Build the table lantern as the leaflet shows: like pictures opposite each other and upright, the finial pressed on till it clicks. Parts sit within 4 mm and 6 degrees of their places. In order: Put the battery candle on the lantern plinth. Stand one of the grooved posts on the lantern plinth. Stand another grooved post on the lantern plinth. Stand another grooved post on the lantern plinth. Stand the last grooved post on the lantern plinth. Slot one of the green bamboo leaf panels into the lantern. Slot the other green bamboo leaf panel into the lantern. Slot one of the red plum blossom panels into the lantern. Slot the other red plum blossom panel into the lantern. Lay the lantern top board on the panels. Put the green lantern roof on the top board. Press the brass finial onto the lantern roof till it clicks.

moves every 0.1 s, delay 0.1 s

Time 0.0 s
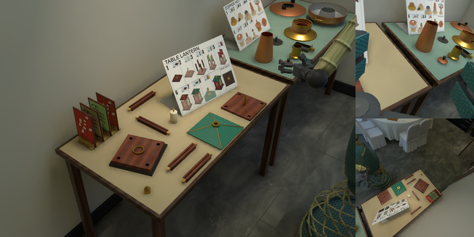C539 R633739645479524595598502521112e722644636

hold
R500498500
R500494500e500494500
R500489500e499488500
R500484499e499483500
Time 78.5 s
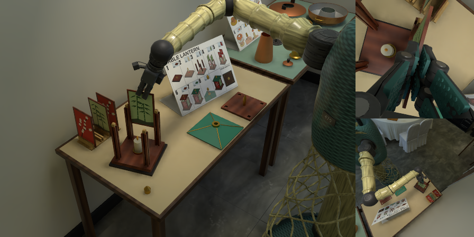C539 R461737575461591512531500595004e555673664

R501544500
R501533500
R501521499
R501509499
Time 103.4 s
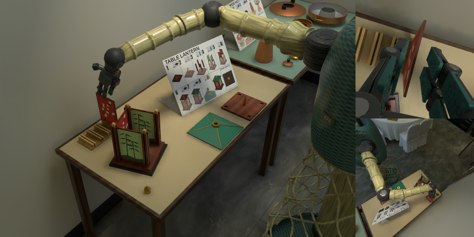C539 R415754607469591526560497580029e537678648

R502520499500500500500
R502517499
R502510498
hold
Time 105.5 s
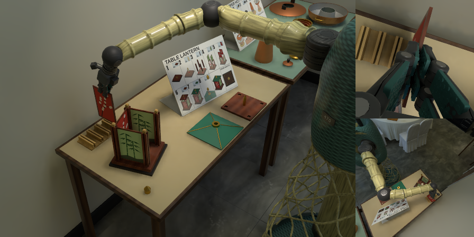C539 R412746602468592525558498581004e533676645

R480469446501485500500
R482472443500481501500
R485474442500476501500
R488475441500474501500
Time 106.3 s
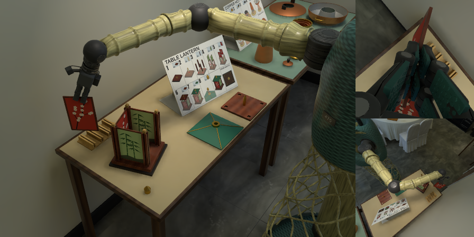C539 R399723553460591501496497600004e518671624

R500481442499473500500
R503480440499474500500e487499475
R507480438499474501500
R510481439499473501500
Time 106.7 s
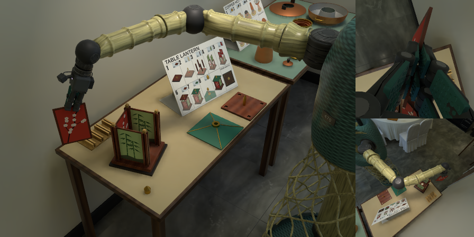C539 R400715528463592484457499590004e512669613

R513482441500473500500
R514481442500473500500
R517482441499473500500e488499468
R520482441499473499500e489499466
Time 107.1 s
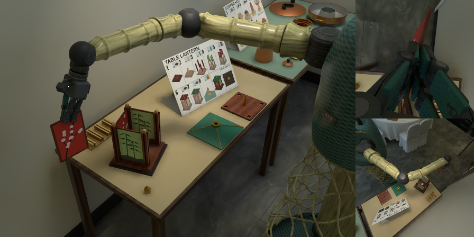C539 R405707502472591470425498566004e507667600

R523483442500474499500e491498466
R524482444500474500500e492496466
R527483445500473500500e493497465
R529483445500473500500e493497462
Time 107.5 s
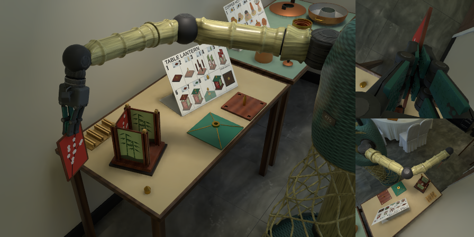C539 R415700477487591462405499531004e503666584

R531484446500474499500
R532484447500476499500
R533485448499480500500
R534484449499484500500
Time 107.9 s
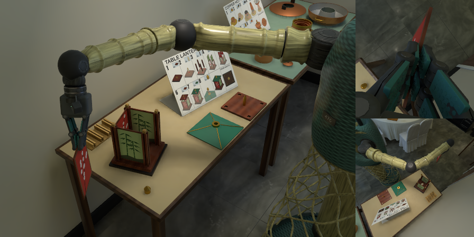C539 R428693454503591460400500493004e501663567

R534484451500489500500
R531485453500494500500
R524488462500497500500
R515490473
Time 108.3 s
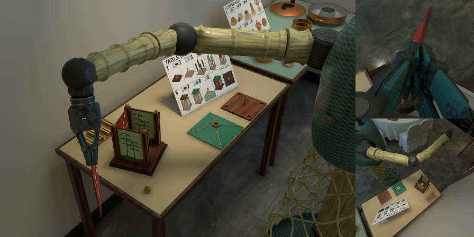C539 R442687433508591460402500479004e501660554

R506494487
hold
R500500500
hold
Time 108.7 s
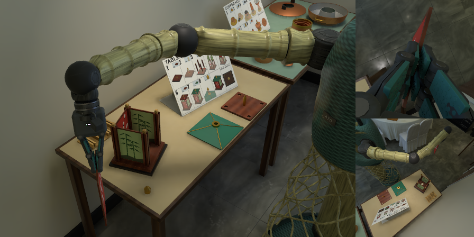C539 R444685428509591460402500478004e501659551

hold
hold
B499500496
B493500486
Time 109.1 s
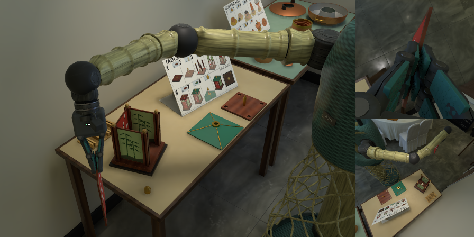C539 R445685428509591460402500478004e502659551

B486500472
R503497504 B478501459
R502496505 B472501446
B467502438
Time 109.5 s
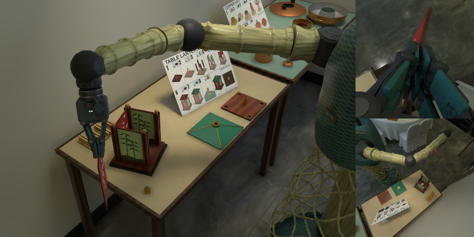C539 R444686453505591460401500488004e516659574

R501499501 B463502431
B461503429
B462503428
B463502432
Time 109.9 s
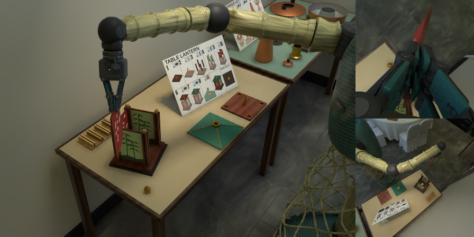C539 R451685508496591459400500509004e548659611

Re500504500 B466502439
B471502447
R499500498 B478501459
B485501474
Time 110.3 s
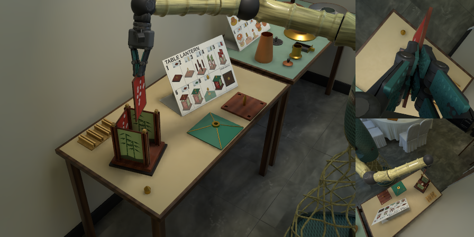C539 R467685550489591460404500527004e577660633

R497502496 B493500487
R497502495
hold
hold
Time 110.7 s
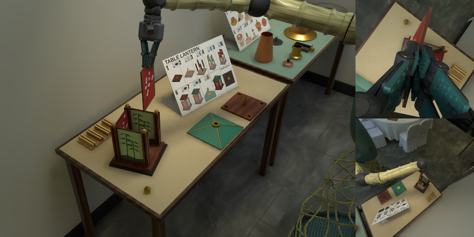C539 R470685556488591461405500530004e581660635

hold
hold
R500500499
hold
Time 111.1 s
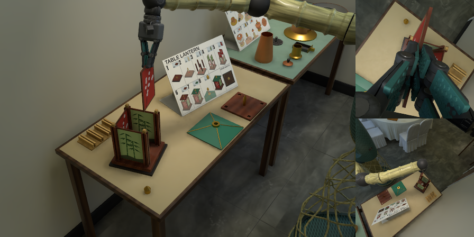C539 R470685557487591461405500530004e581660635

hold
hold
R500508500
R500517500
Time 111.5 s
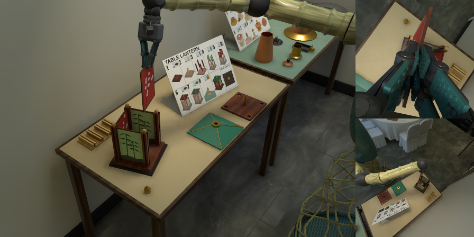C539 R470685557487591461405500530004e581660635

R501526500
R501529501
R501526501
R500517500
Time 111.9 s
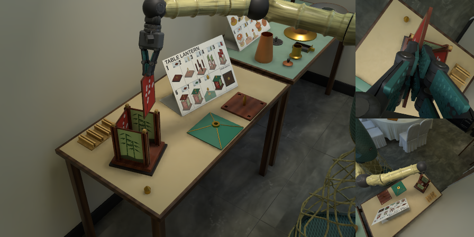C539 R471697557488591461405500530004e581666637

R501508499
R501503499
hold
hold
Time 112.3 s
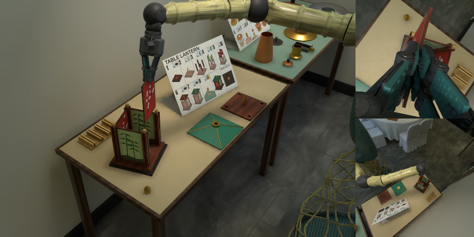C539 R471700557488591461405500530004e582667638

hold
R500505498
R500511498501500499500
R500514498
R500513499500500500500
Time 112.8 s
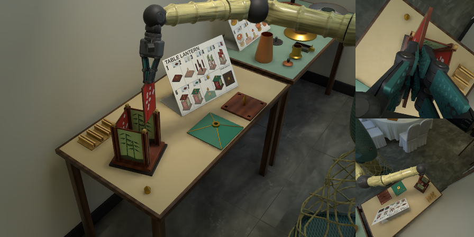C539 R470704557488592462405500530004e581668637

R500512500
R501512500
R501513500
R500512500
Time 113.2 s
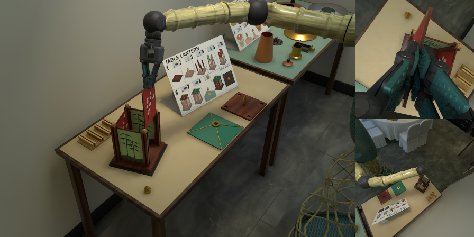C539 R471709557488592462405500530004e582671638

R500506500
R500501499
hold
hold
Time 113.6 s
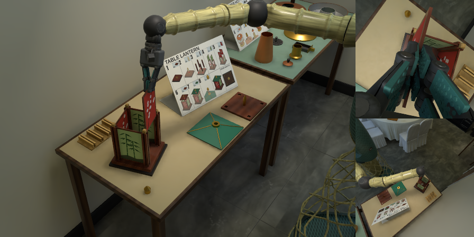C539 R470712557488592462405500530004e581672638

R500511500
R500525500
R500540500e501523501
R501548500
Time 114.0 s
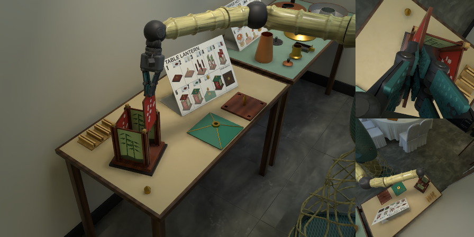C539 R470722557488592462405500530004e582677638

R501553500
R500552500
R501549500
R500543499
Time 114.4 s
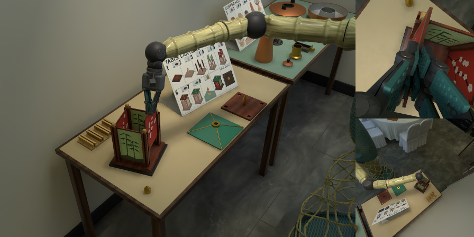C539 R470744557489592461405501530004e582688637

R501533500
R501522500
R500510501
R500502500
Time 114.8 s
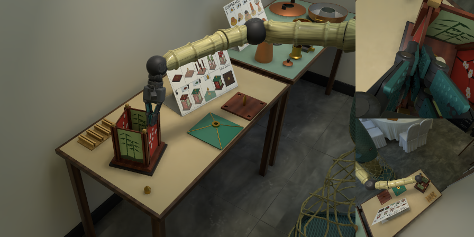C539 R470755557488591461405500530004e583693636

hold
hold
R500500499500500500522
hold
hold
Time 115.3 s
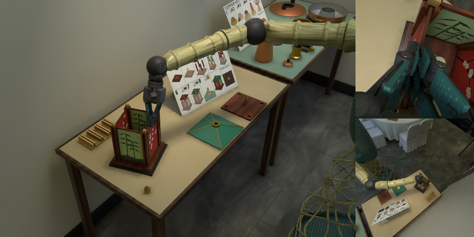C539 R470755557488591461405500530011e583693637

hold
hold
hold
hold
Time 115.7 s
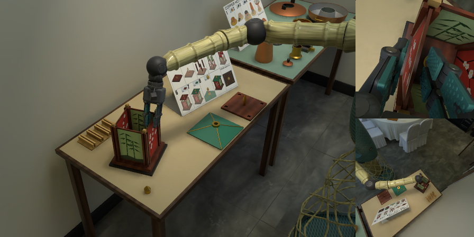C539 R470755557488591461405500530028e583693636

hold
hold
R500488500
R500476500500501500540
